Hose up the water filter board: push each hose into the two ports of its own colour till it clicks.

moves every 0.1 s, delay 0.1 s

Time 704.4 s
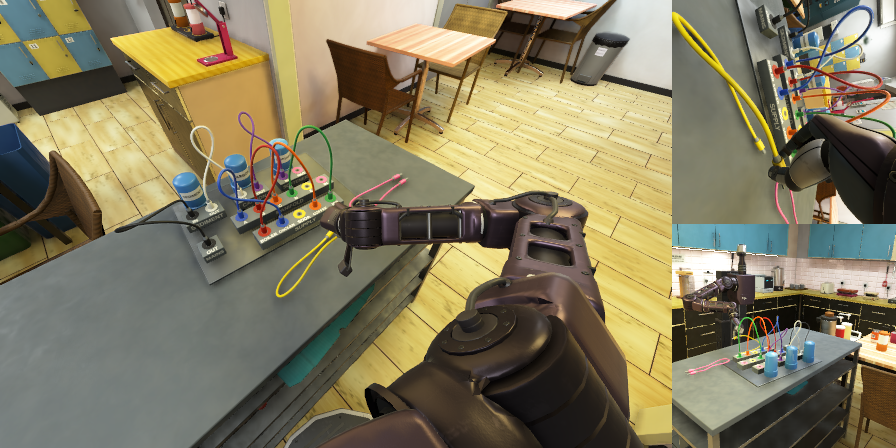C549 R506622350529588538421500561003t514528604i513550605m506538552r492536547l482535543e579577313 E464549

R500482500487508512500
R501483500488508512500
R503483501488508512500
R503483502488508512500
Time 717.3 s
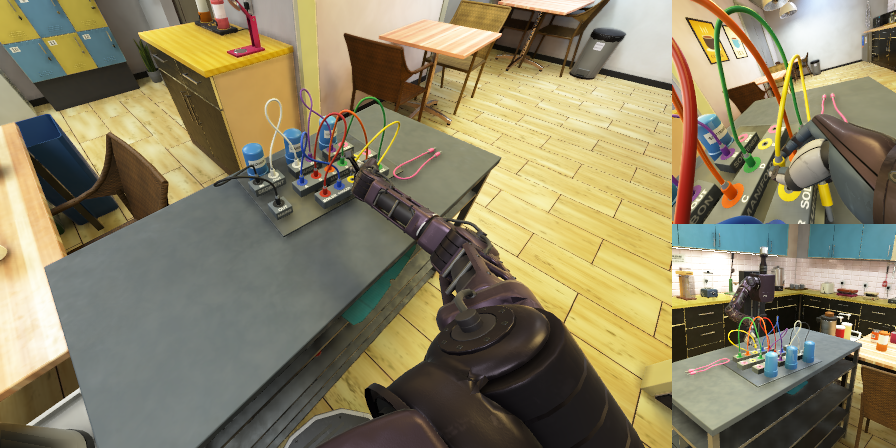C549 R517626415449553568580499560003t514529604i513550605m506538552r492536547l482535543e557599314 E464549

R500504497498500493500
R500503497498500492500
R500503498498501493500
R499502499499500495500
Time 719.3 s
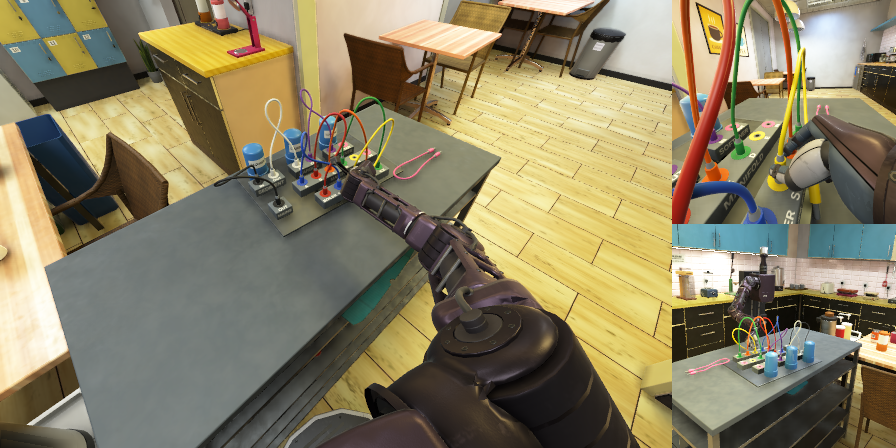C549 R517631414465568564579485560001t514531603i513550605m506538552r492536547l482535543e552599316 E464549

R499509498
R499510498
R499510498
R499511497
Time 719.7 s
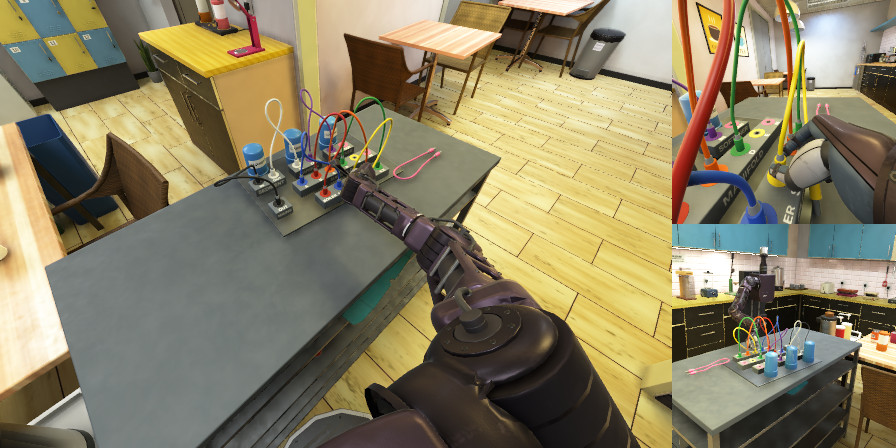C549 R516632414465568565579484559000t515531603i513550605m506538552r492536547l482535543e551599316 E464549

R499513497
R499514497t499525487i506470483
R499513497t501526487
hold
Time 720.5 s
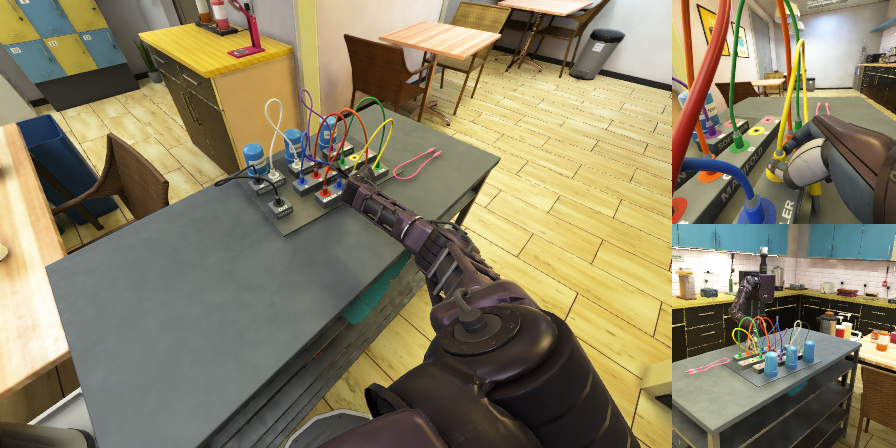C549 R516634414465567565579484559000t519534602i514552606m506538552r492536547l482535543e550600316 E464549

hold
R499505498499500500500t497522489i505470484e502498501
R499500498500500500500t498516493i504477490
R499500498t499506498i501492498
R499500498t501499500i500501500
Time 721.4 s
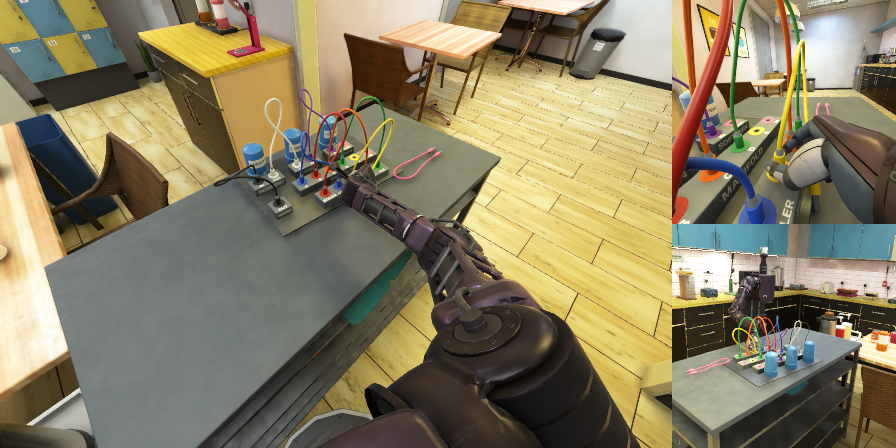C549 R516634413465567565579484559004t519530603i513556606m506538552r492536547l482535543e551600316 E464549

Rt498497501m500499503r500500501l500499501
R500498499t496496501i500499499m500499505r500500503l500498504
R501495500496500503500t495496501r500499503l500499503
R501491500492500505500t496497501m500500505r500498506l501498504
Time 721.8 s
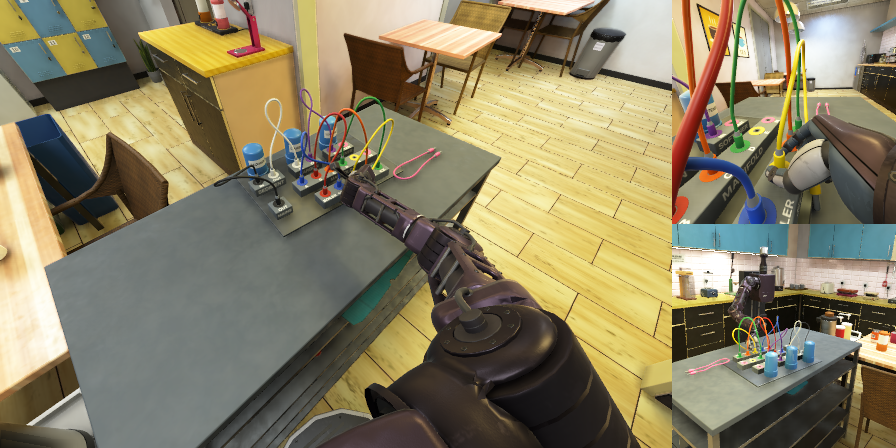C549 R516633413464568564579486560009t516525604i513556605m506537556r492536550l481534545e552599316 E464549

R501488500491500506500t497498501m499500505l501499504
R500488500491500506500i499500500m499500505r500500503
R500493499494500504500t499499500m500500502r500500502
R500497499m500500502l500500501
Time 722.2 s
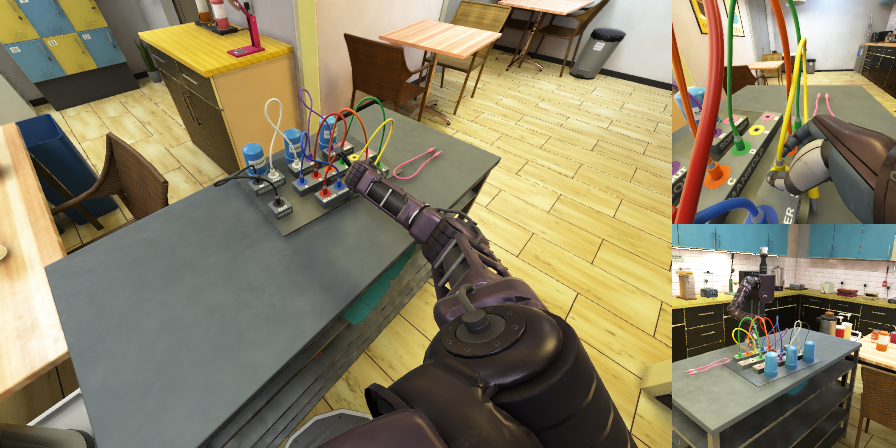C549 R516629413458572555580500560011t513523605i513557605m505537561r492534554l482532549e553595318 E464549

Rm500500501
Rt500505500i501495500
Rr500500501
hold
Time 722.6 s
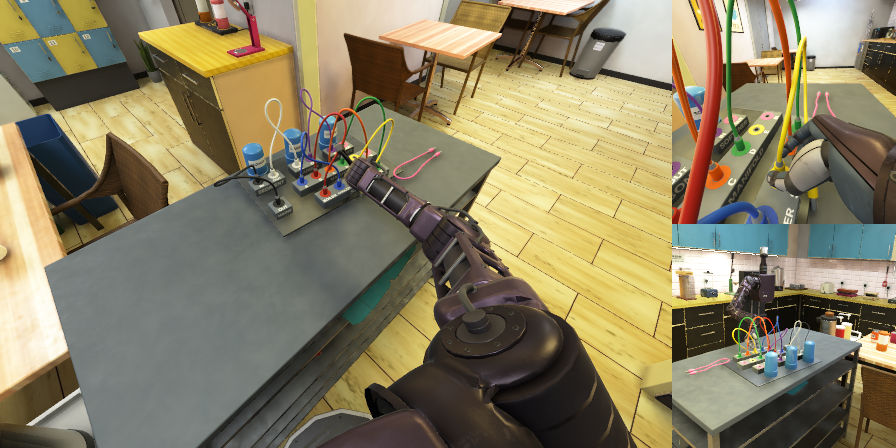C549 R517629413458572555580500560007t513526605i513553605m505537562r492534555l482532550e553595318 E464549

Rt500505500i500495500
hold
Rt499504500i499500500
Rt500505500
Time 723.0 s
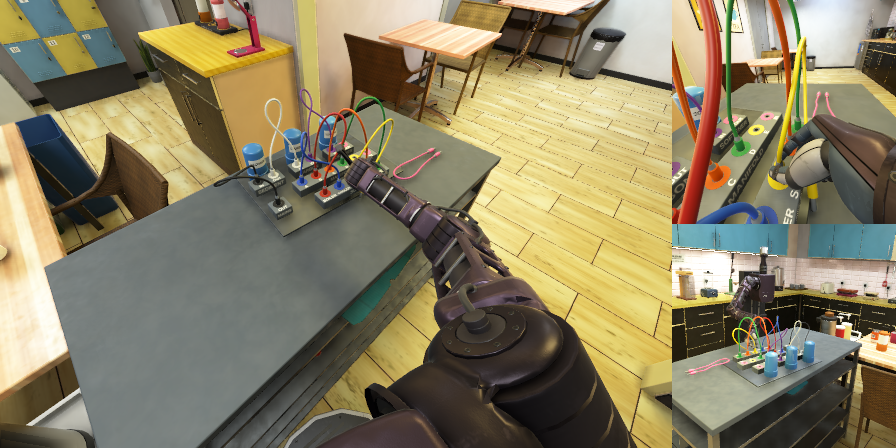C549 R517629414458572555580500560001t513530605i513551606m505537562r492534556l482532550e553595318 E464549

Rt500505500
Rt500503499i501494499
Rt500506497i502489497m500500498r500500498l500501499
Rm500500497l501500498
R499502499t500508497i501489497r500500497
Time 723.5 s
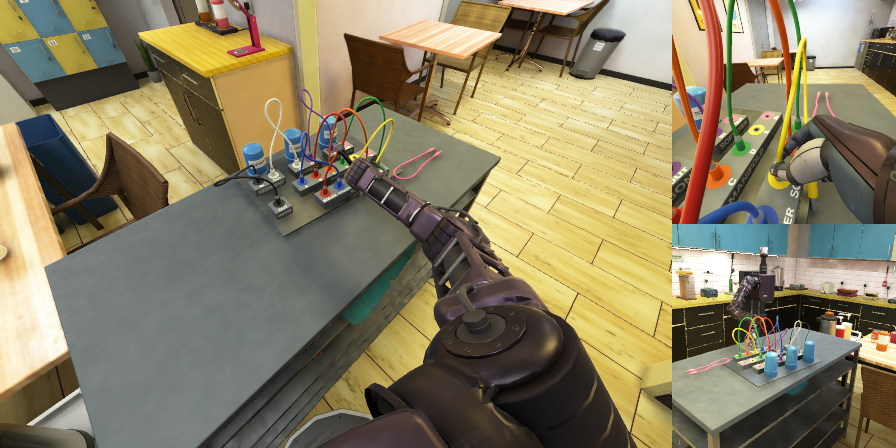C549 R517629414458572555580500560000t513532605i513551606m505537562r492534555l482533550e553595318 E464549

R499504498t501510497i502489497m500500497l501500498
R499506497t501511496i502488496r500500498l501500498
R499509497t500512496i502487495m500500497r500500498
R498511498t500513495i502485494r500500498l500500498
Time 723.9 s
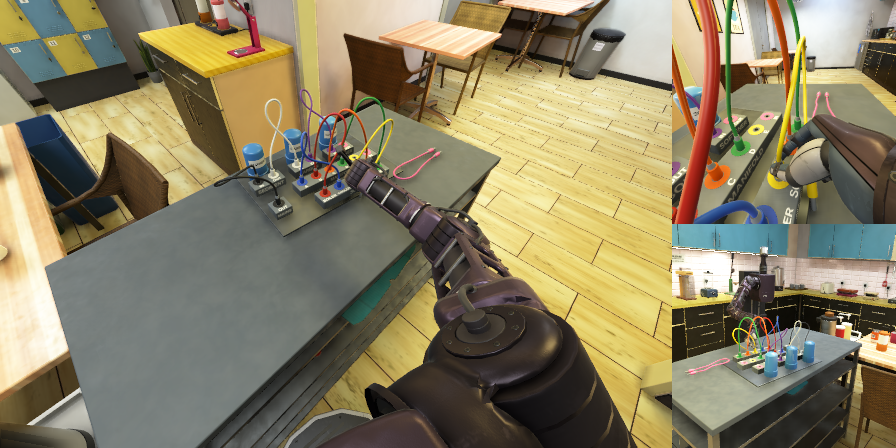C549 R517630414458572556580500560000t514532604i514550606m505537559r492534552l483533547e553596318 E464549

R498512497t500514495m500500497r500500498
R497512497t500515494i502483493r500500498
R497512497t499516494i501482493m500500498l500501499
R496511499t499517493i500481492r500501498
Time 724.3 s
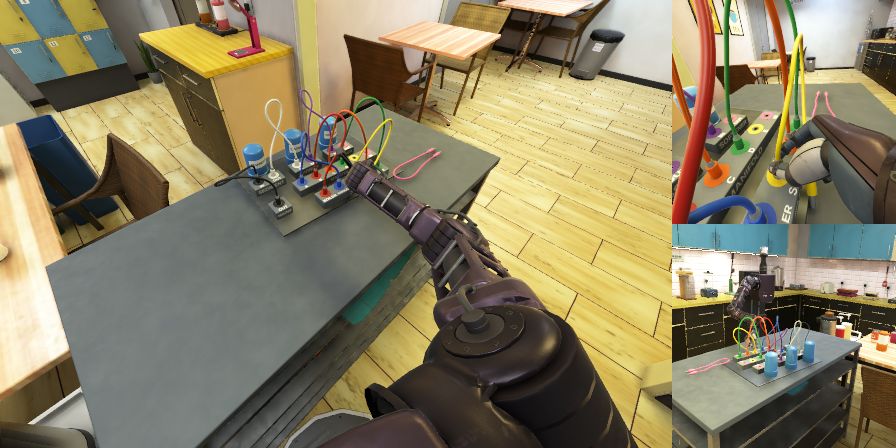C548 R517630414458571557580499560000t516533604i516550606m505537555r492534550l482533545e553597318 E464549

R496510501t499518492i499480491l500501499
R499508502t497518492i495479491m500501499l500501499
R501508501t497518492i495478490r499501499
R501507499t500519491i500476489l500501499
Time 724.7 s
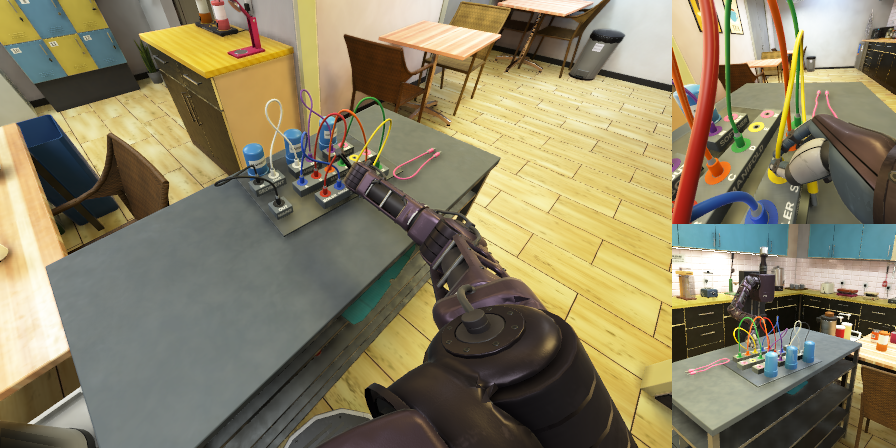C549 R516631414458571556580500560000t515535603i517551606m505537554r492535548l482534544e552597318 E464549

R502508496
R501508496
R500508497
hold
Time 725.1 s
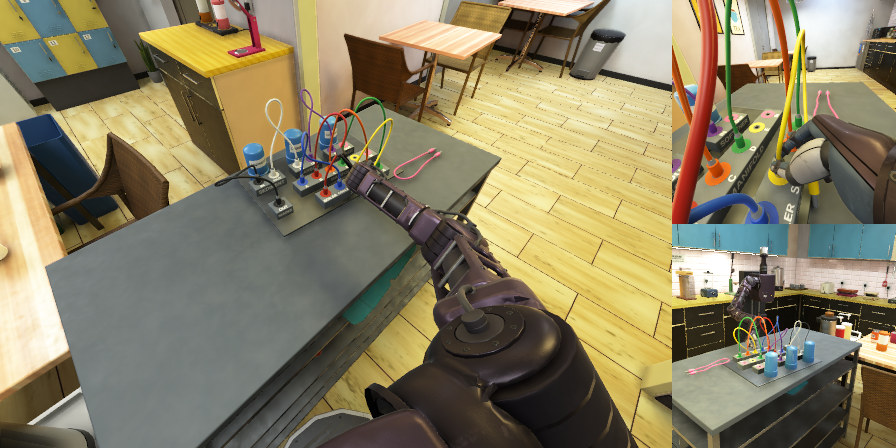C549 R516631414457571556580500561000t515535604i516550606m505538554r491535548l482535543e553597318 E464549

hold
R499501498
R499496498
R499495499
hold
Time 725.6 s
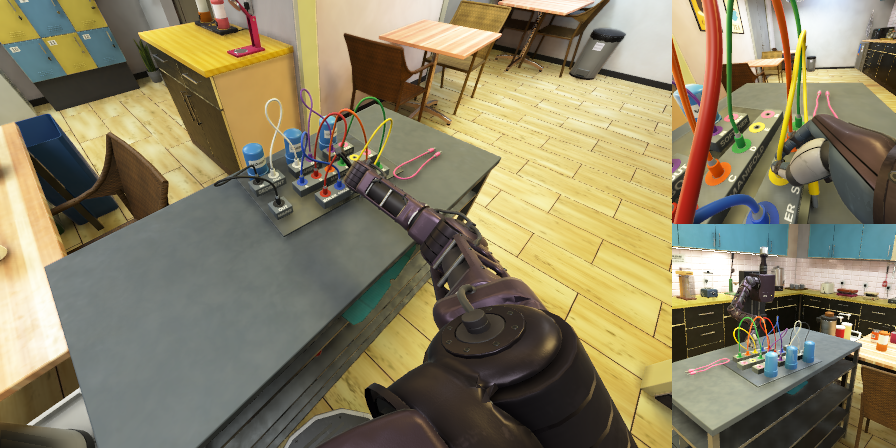C549 R516630413458572555580500561000t513535603i515550606m505538554r491535548l482535543e553596317 E464549

Rt502516493i502479491m500500499r500501499
Rt502514494i501481492
R500497497t502515494
Rt502508496i499487494m500499502r500499501l500500501
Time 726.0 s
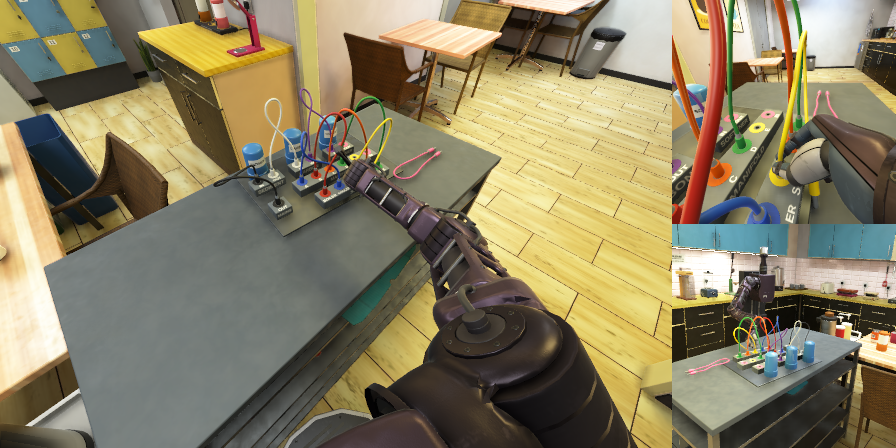C549 R516630413458572555580500560000t512535604i517549606m505538553r491536547l482535543e553596317 E464549

Rt500495500i491505500m500500505r501497503l501498503
Rt500487501i492512501m500499508r500498507l501498506
Rt501485502i496513501m500499507
Ri497512501m500500504
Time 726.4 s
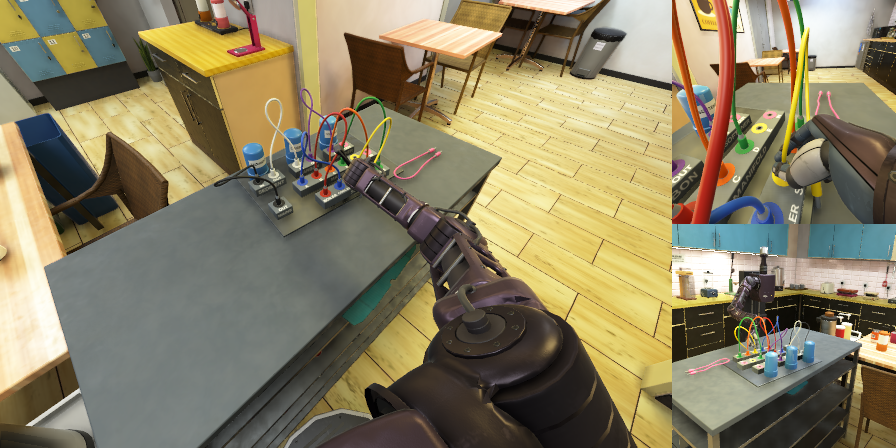C549 R515630413457572555579500561000t512532603i515548605m505537557r492534550l482533546e553596317 E464549

Rt500495500i497508500m500500502r500500502
Rt500499500i499502500l500500501
R499499499t500498500r500500501
R502495496
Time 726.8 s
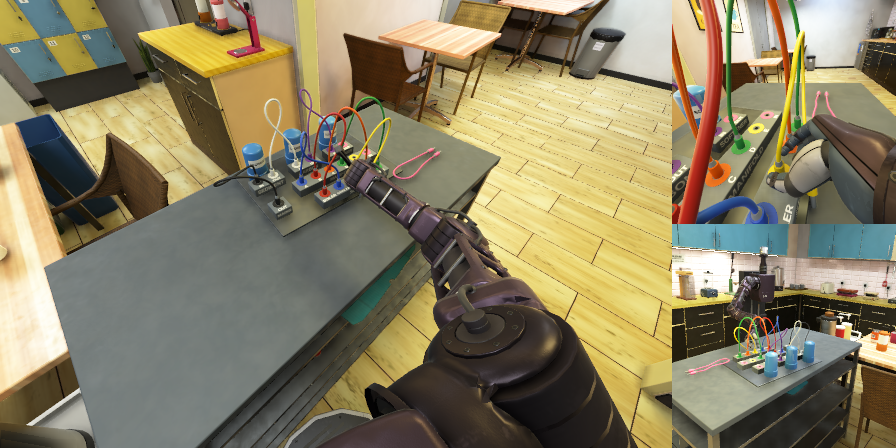C549 R516630413458572555580500560014t512521604i512560605m505537562r492534555l482533549e553596318 E464549

R506490491
R513485483e526492494
R520480475e537487491
R526476469e545482487
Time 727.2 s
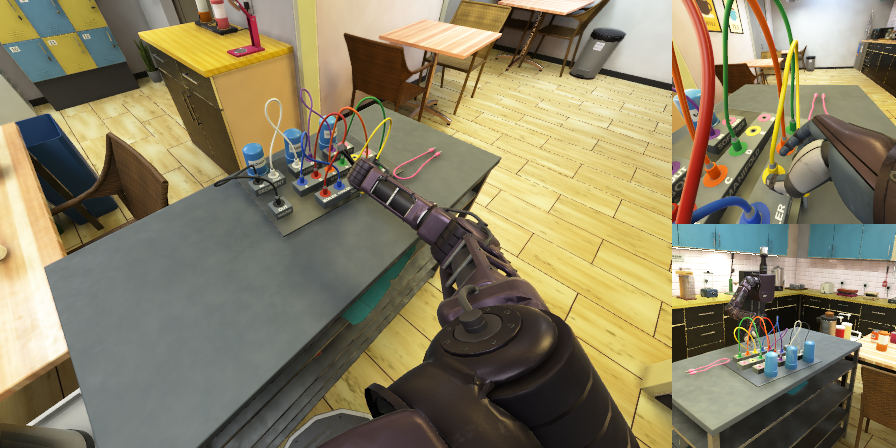C549 R519626409458572555580500560016t512520605i512559605m505537562r491534555l482533550e559595316 E464549

R527474467500500500500e545477486
R522476471e538474488
R517480477
R509489487
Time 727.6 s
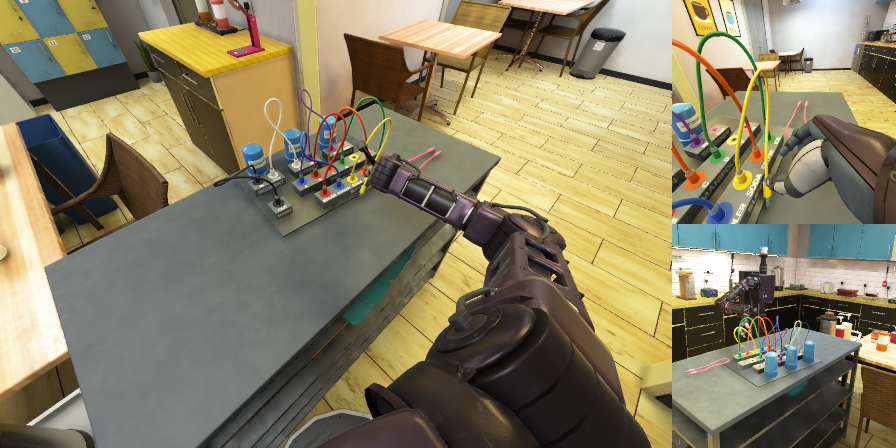C549 R529616397458572556580500560016t512520605i512559605m505537562r491534555l482533550e576586311 E464549

hold
hold
R499499500
R499499499500499499500
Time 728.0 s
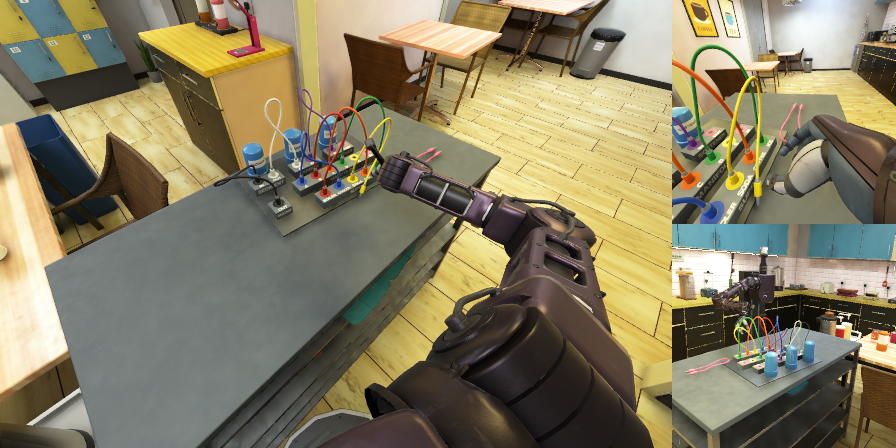C549 R532613394458572555580500560016t512520605i512559605m505537562r491534555l482533550e580582309 E464549

R497499495499496497500
R493500490499492495500
R490500486499488493500
R488500484499485491500
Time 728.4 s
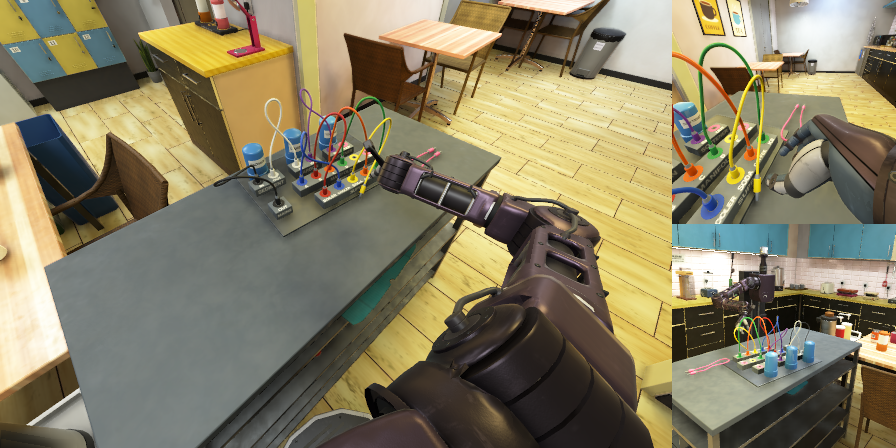C549 R530613391458575551575497566016t512520605i512559605m505537562r491534555l482533550e582579308 E464549

R487500482499484489500
R487499482500484489500
R487500482500484490500
R487501482501484490500
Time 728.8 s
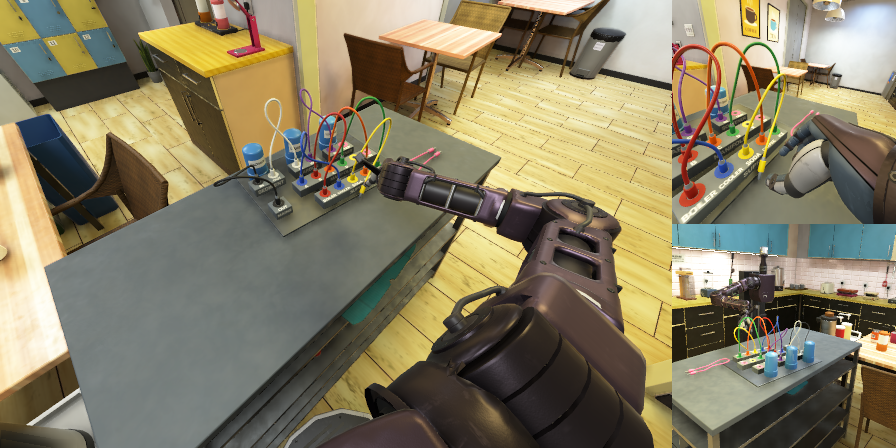C549 R525614384459582541556487582016t512520605i512559605m505537562r491534555l482533550e585574308 E464549

R487500482502484490500
R487500482502484490500
R487500481502484490500
R486500482503484490500
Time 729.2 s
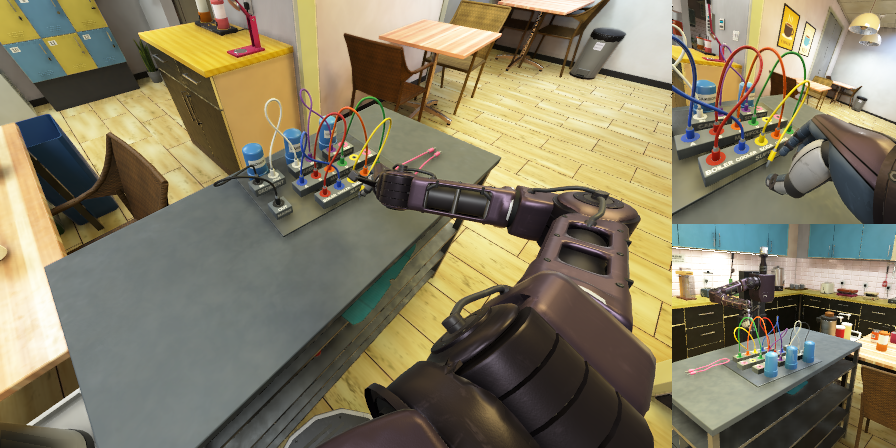C549 R520614377462586534536479591016t512520605i512559605m505537562r491534555l482533550e586572307 E464549

R486500482504484490500
R486501481505484490500
R487500481505484491500
R487500481505484492500
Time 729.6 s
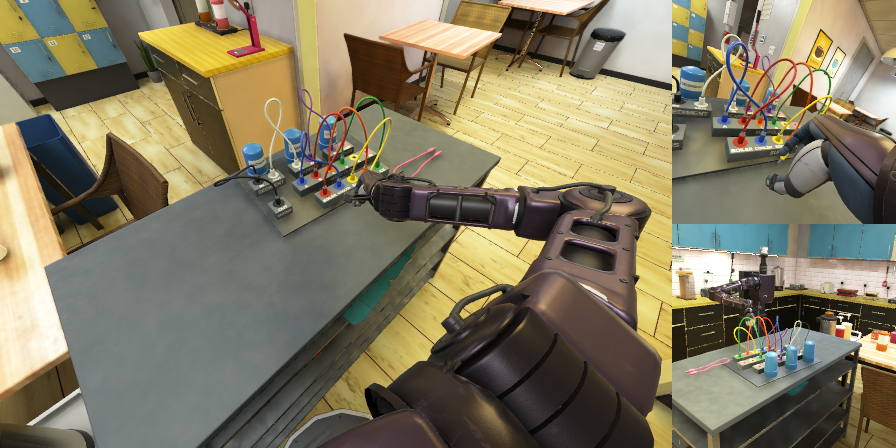C549 R515615370468589531511471595016t512520605i512559605m505537562r491534555l482533550e587569307 E464549

R487501482506484492500
R486501481507484492500
R486501481507484492500
R487501481507484493500
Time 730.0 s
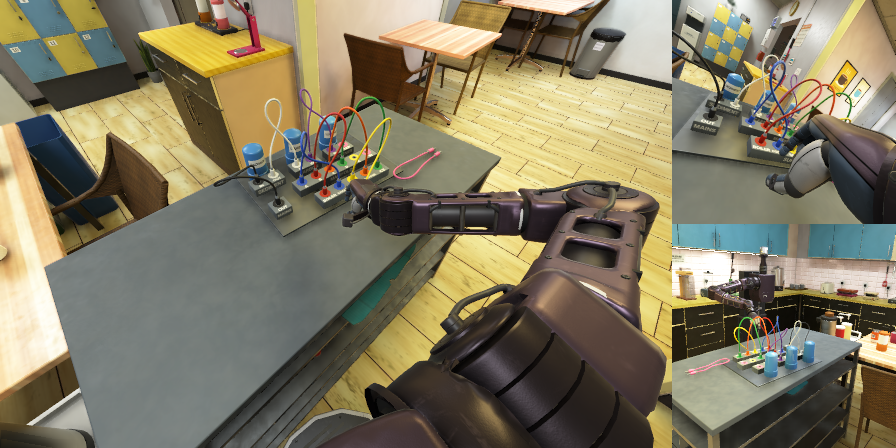C549 R509615362472590532484463591016t512520605i512559605m505537562r491534555l482533550e588568306 E464549

R487501481507484494500
R487501481508484494500
R487501481509484494500
R487501481509484495500
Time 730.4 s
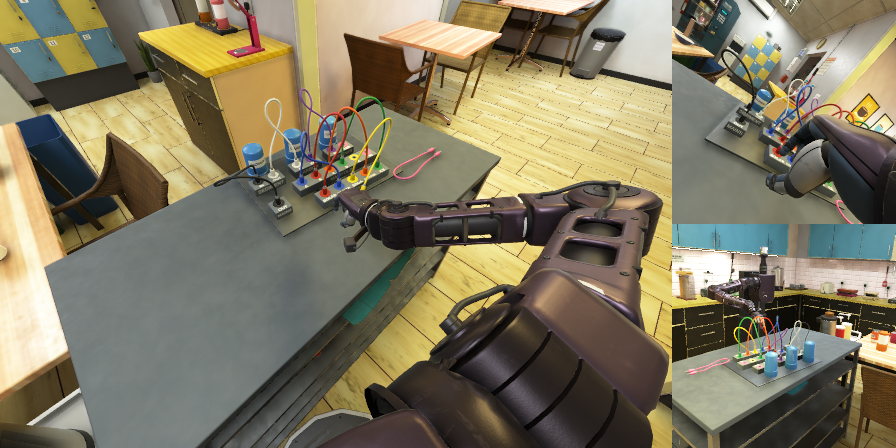C549 R504615354473589536459456580016t512520605i512559605m505537562r491534555l482533550e589567306 E464549

R487501481509484495500
R487501481509484496500
R487501481509484497500
R487501481510484497500
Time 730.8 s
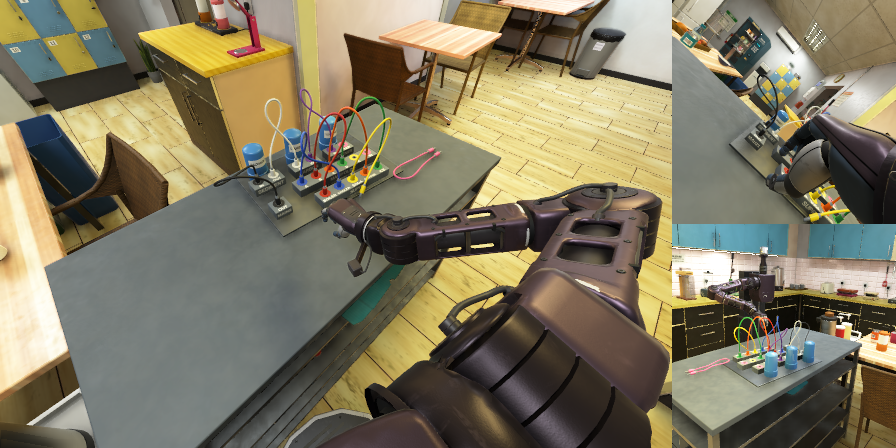C549 R499616347471586541439450562016t512520605i512559605m505537562r491534555l482533550e589567305 E464549

R488502481510484498500
R488502481510484498500
R488501481510484499500
R487501482510484500500
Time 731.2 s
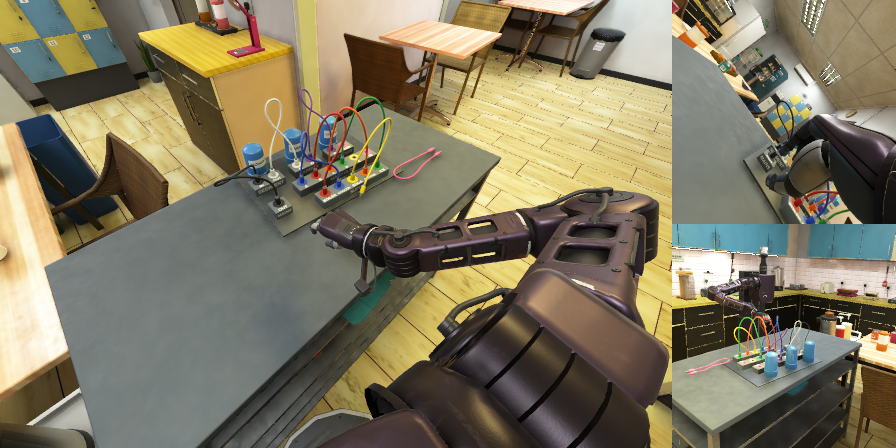C549 R494616339464581546425445538016t512520605i512559605m505537562r491534555l482533550e590569305 E464549

R487502482510484500500
R488502482510484500500
R490501485509487501500e501505498
R492501488507490501500
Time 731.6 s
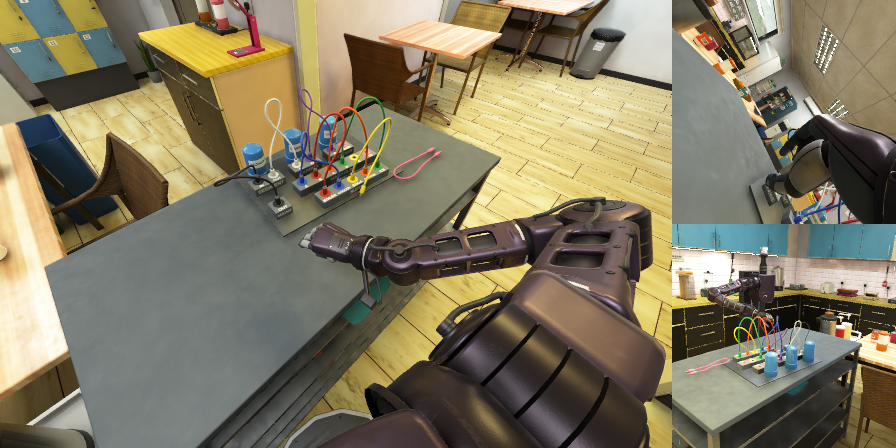C549 R489617332453574548419442511016t512520605i512559605m505537562r491534555l482533550e590572303 E464549

R494501493503494501500
hold
hold
R499499500
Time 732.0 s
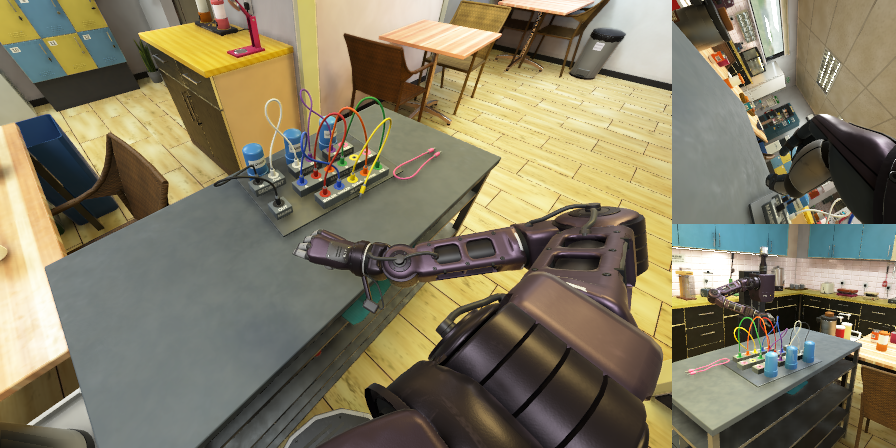C549 R486617328447571547420441499016t512520605i512559605m505537562r491534555l482533550e589574303 E464549

hold
hold
B500495503
B500486507
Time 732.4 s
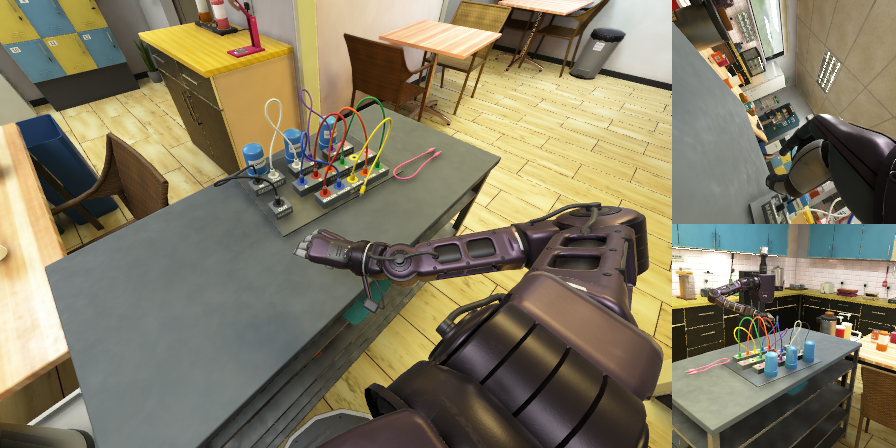C549 R487617329447571547420441499016t512520605i512559605m505537562r491534555l482533550e590574304 E464549

B500476512
R502501502500500500500 B500466517
B500458521
R500500500 B501452525
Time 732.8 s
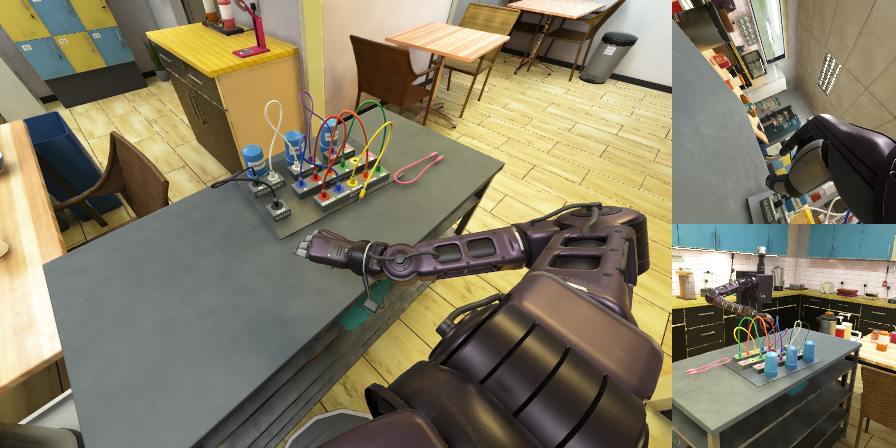C549 R487617329448571548419441499016t512520605i512559605m505537562r491534555l482533550e592574306 E464549

B501448527
R498500500 B501445528
B501443529
B501445529
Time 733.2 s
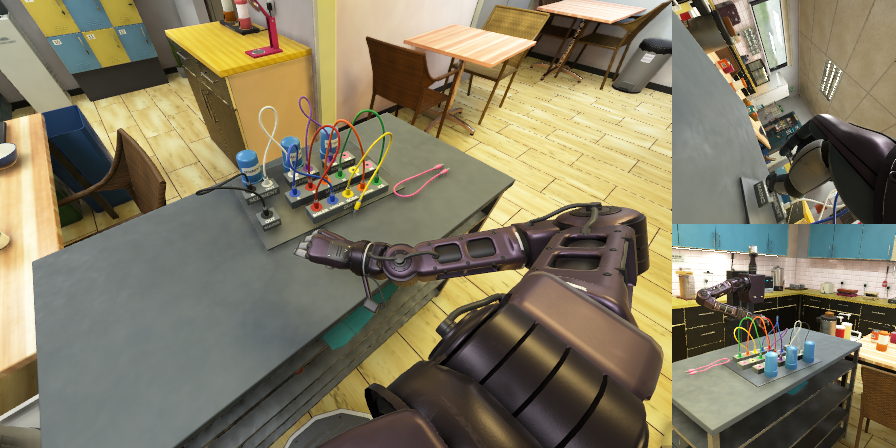C549 R487617329448571547419441499016t512520605i512559605m505537562r491534555l482533550e591574306 E464549

B501448527
B501451525
B501457522
B501465518
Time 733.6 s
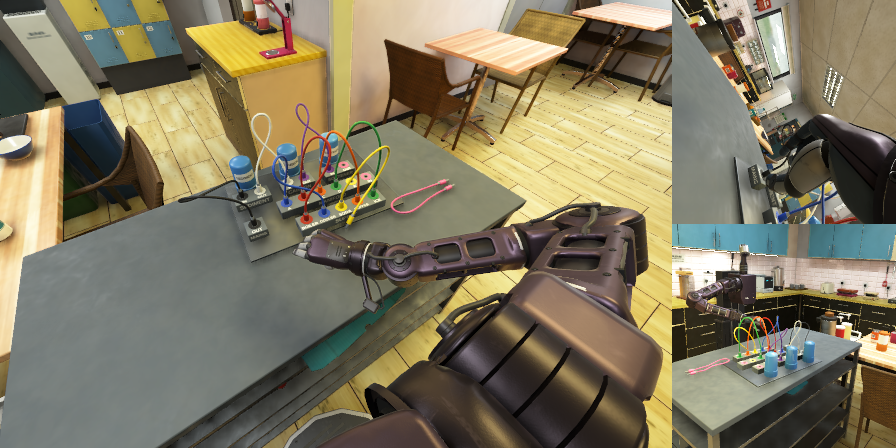C549 R486617328447571547420441499016t512520605i512559605m505537562r491534555l482533550e589574303 E464549

B500474513
B500483509
B500492504
B499494503
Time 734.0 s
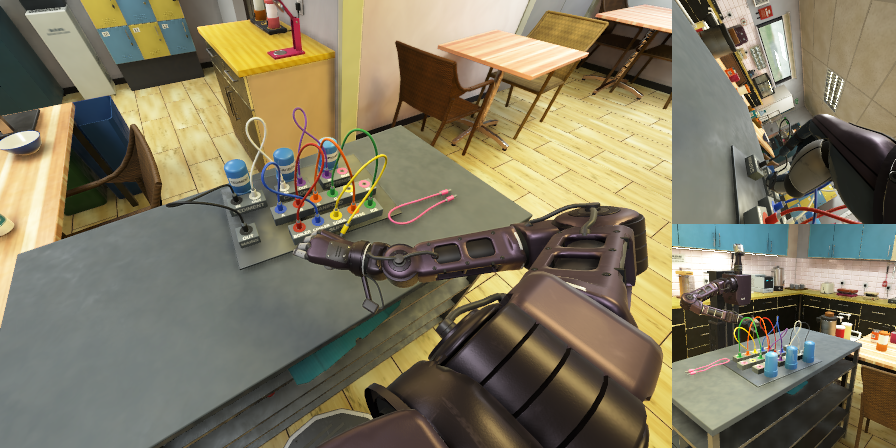C549 R486617328447571547420441499016t512520605i512559605m505537562r491534555l482533550e589574302 E464549

B496488506
B494478512
B492467518
B490459522
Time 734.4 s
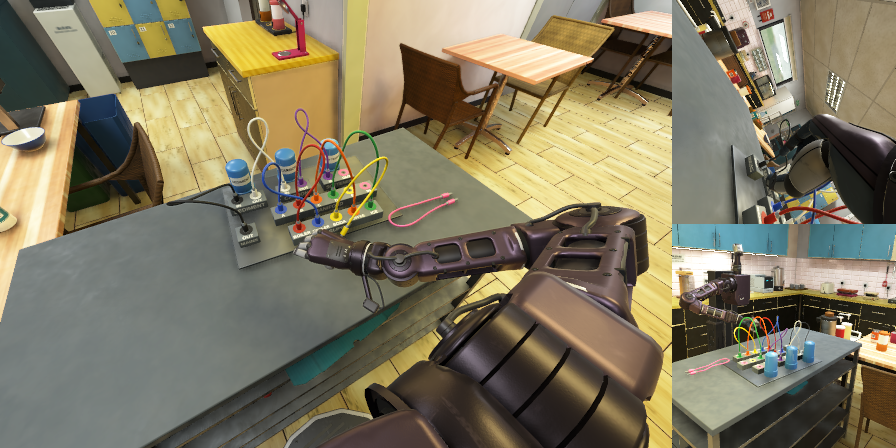C548 R487617329448571548419441499016t512520605i512559605m505537562r491534555l482533550e591574304 E464549

B489453525
B488449527
B488445529
B487444529
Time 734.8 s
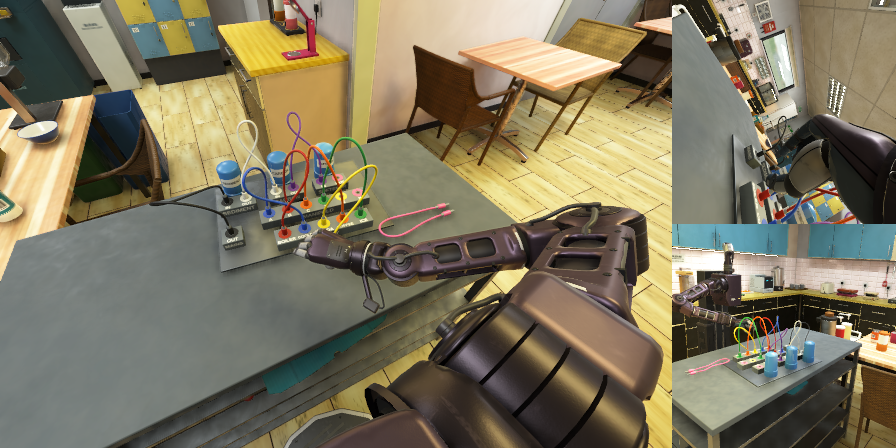C549 R487617329448571547419441499016t512520605i512559605m505537562r491534555l482533550e590574303 E464549

B487445529
B488448528
B490454525
B491460521
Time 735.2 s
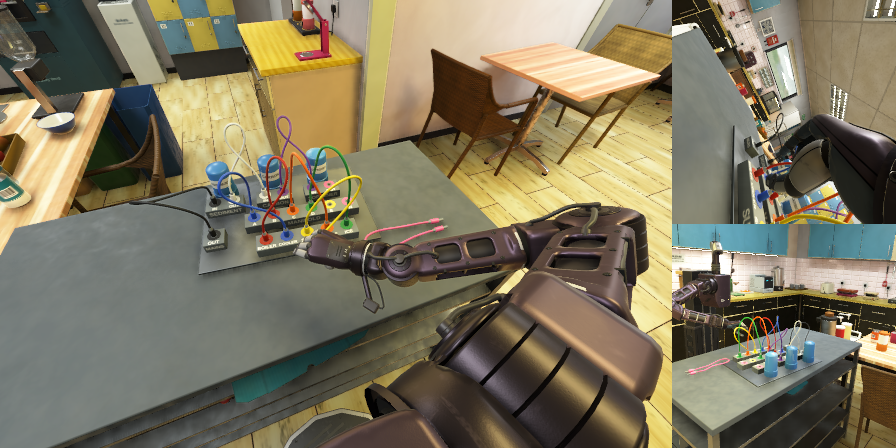C549 R486617329447571547420441499016t512520605i512559605m505537562r491534555l482533550e589574303 E464549

B492467518
B494475513
B496486508
hold
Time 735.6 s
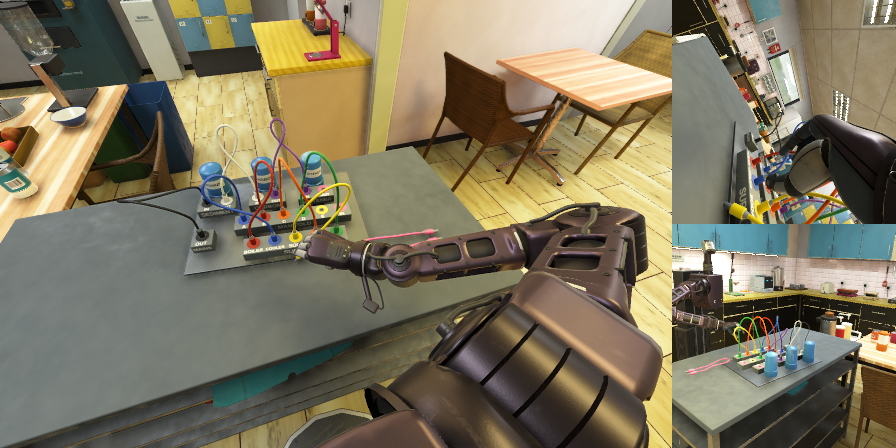C549 R486617328447571547420441499016t512520605i512559605m505537562r491534555l482533550e589574303 E464549

hold
hold
hold
hold
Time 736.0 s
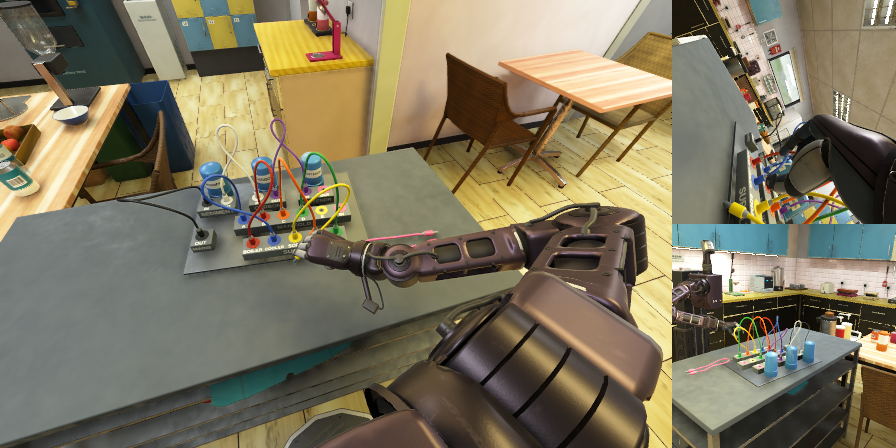C549 R486617328448571547419441499016t512520605i512559605m505537562r491534555l482533550e590574303 E464549

hold
hold
hold
R497506509
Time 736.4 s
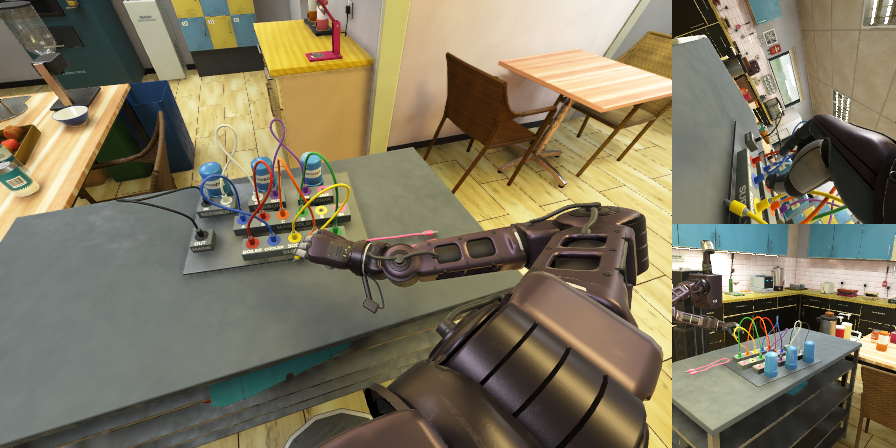C549 R486617329448571547419441499016t512520605i512559605m505537562r491534555l482533550e589574303 E464549

R495512520
R493518529
R492522531500501500500
R492525523
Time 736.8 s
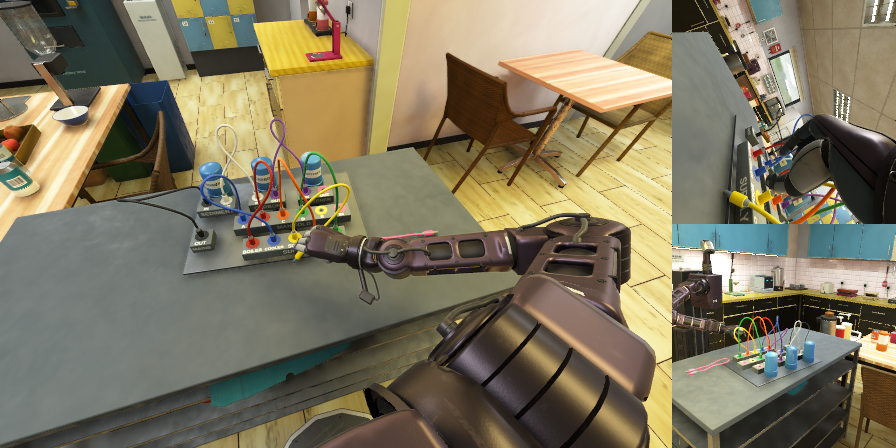C549 R485622336447571547420441499016t512520605i512559605m505537562r491534555l482533550e587580302 E464549

R492523513
R493518506
R495512503
R498506501
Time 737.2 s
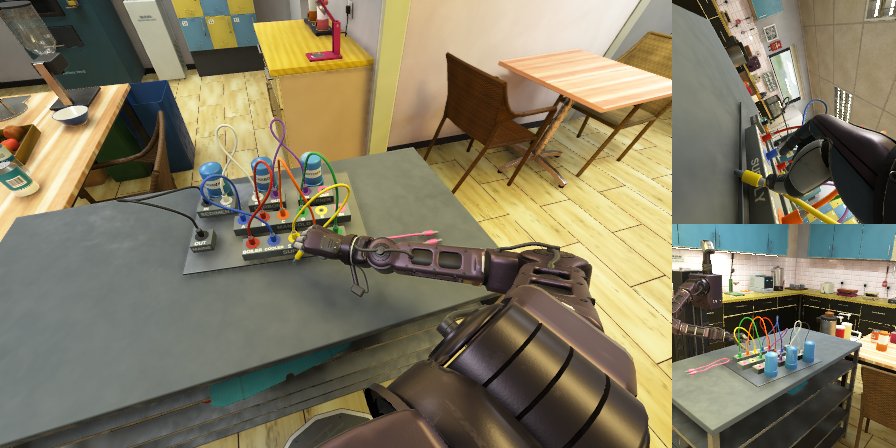C549 R482631343448571548420441500016t512520605i512559605m505537562r491534555l482533550e582594299 E464549

hold
hold
hold
hold
R498499499
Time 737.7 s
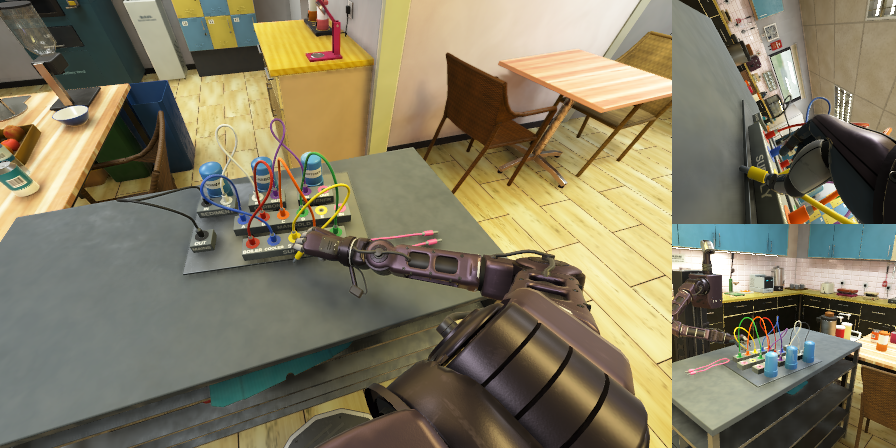C549 R482633344448571548420441500016t512520605i512559605m505537562r491534555l482533550e581596297 E464549

R497499499
hold
hold
hold
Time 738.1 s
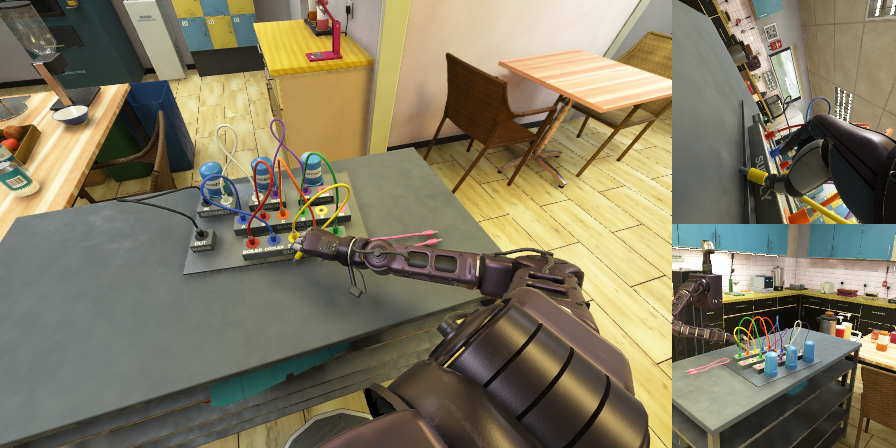C549 R482633344448571548420441500016t512520605i512559605m505537562r491534555l482533550e581596298 E464549

R499502500500502499500t500504499i500497499
R498505501499504499500t501510498i501491498m500500499r500500499l500500499
R497507502499506499500t501505499i501496499m500500501r500499500l501500500
R498509503498508498500t501510498i501491498m500500498r500500498l500500499e495491513
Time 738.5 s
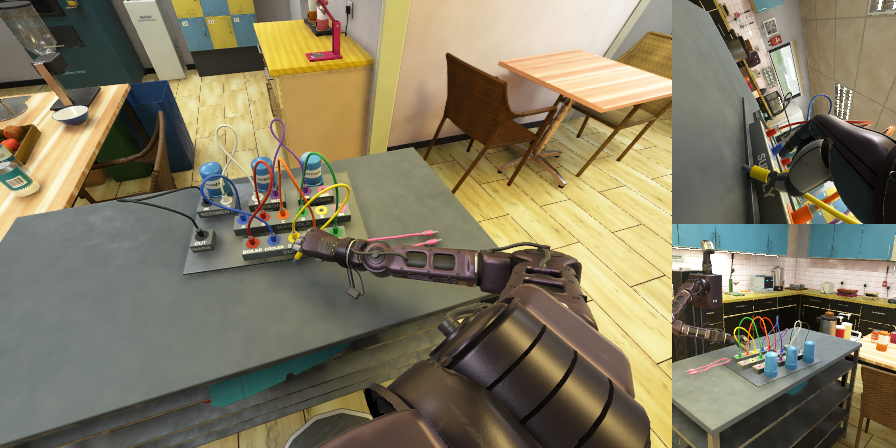C549 R481634344450571549419441504008t513525604i513554604m505537562r491534555l482533549e581594300 E464549

R499510503498507498500t499495501i499504501m500500501r500500501l500500501e494494511
R498511503499505498500t499494501
R497509502i499506502
R497506501
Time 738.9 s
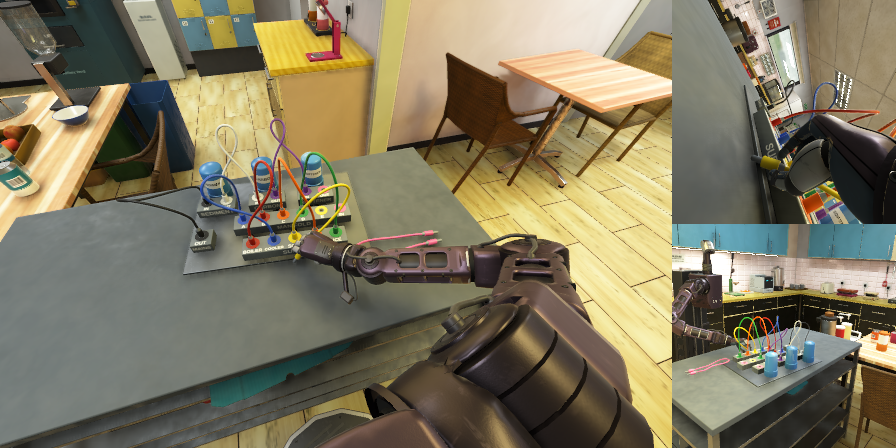C549 R481639346456574552418443512010t512523604i513556605m505537562r492534555l482533550e578592304 E464549

R498503500500500500500
hold
hold
R499500500
Rt500504501i500494500
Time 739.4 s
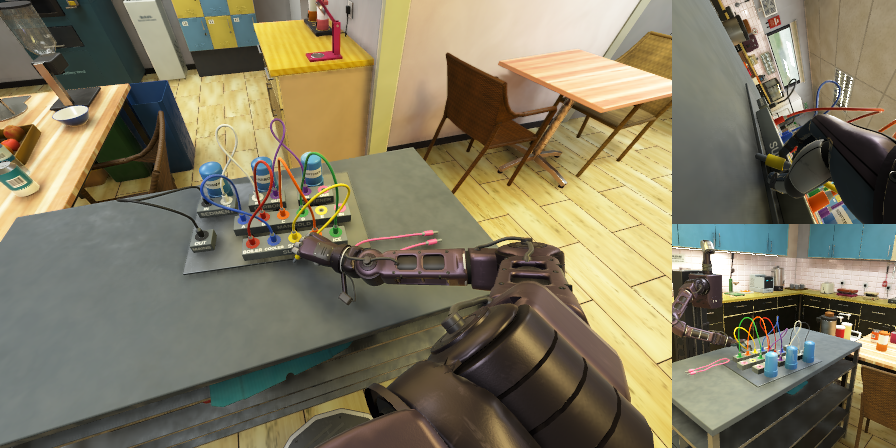C549 R481640346457574552418443512013t512522604i513557606m505537563r492534556l482533550e577594304 E464549

hold
Ri500494500
Rt500505500i501493500
Rt500506500i500499500
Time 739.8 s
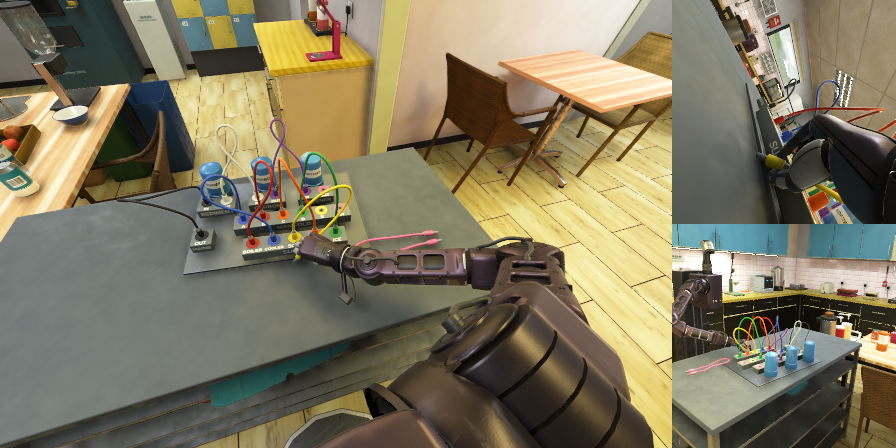C549 R481640346457574552418443512006t512525605i513552606m505537563r492534556l482533550e578594304 E464549

Rt500506499
Rt501505498i502492497
Rt502511496i503483494m500500498r500500498l501500498
Rt502517493i504477491m500500497
